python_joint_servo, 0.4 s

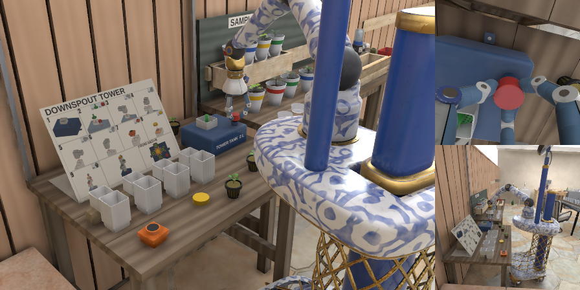R joints 21 59 25 85 -32 44 -163, 590 -45 116, 0 0 -100, -100 -1 0, 30, tips 0 -21 145, 21 12 146, -20 12 146. Torso joints 575. Base. Camera -640 733 710, 78 -44 -45, -49 -87 0
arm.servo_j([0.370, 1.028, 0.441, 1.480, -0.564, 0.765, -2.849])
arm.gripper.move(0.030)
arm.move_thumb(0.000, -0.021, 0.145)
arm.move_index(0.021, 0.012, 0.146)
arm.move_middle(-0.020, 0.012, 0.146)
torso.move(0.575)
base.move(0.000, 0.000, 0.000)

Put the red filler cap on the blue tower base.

arm.servo_j([0.357, 1.064, 0.424, 1.468, -0.577, 0.741, -2.839])
arm.gripper.move(0.015)
arm.move_thumb(0.000, 0.003, 0.133)
arm.move_index(-0.010, -0.005, 0.126)
arm.move_middle(0.009, -0.007, 0.126)
